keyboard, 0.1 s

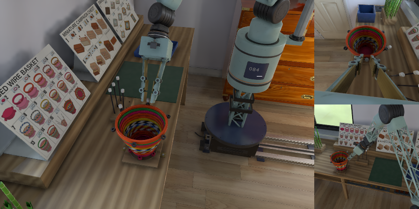R -35 648 787, -16 77 -61, -95 6 31, 26. Base. Camera 859, 0 66 75, 100 0 0

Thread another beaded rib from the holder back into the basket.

> d2 r9 w7
